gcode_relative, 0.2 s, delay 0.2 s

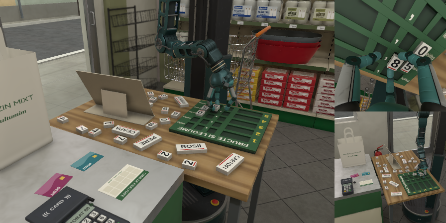R 29 266 42, 0 0 -100, 48 -88 0, 46, tips 0 -33 152, 26 15 153, -26 15 153. Base. Camera 777 1031 500, -49 -76 -42, -84 54 0

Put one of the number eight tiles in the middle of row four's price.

G91 G1 X-0.2 Y0.2 Z-2.4 A0.0 B0.0 C0.0 S31.1
